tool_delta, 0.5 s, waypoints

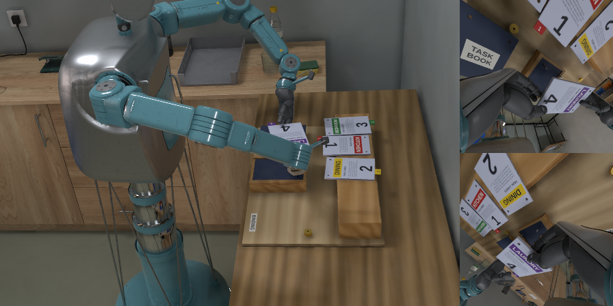R 75 1124 1573, -11 4 99, 3 100 -3, 0, tips 16 39 124, 21 53 125, 4 53 125. L 48 1128 1713, -31 0 -95, 1 -100 0, 21, tips 15 -29 124, 21 -65 125, 4 -65 125. Base. Camera 2138, -6 58 81, 99 10 0

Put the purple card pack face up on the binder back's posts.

R500500500500500500500t507540477i498477487m500489495 L500500515500500500497t500497500i500503500m500503500 B500500500
